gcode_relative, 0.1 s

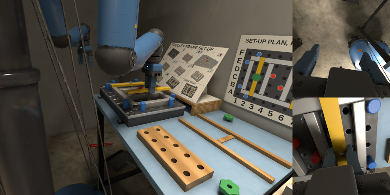R 349 -141 114, 0 0 -100, -41 -91 0, 25. L 433 464 132, 0 0 -100, 0 -100 0, 94. Base. Camera -244 -519 331, 78 52 -34, 58 -81 9

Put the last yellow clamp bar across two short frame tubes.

T1 G91 G1 X0.0 Y-0.1 Z-1.2 A0.0 B0.0 C0.0 S13.9
